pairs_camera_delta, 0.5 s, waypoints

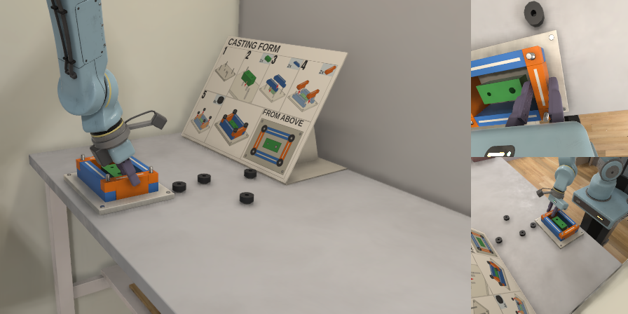R -199 41 933, 29 81 51, 58 27 -77, 26. Camera 390, 4 -95 -31

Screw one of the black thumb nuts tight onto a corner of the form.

position x=+4 y=-41 z=-9 rotation rx=-0.5 ry=-7.7 rz=-1.6 grip=+20
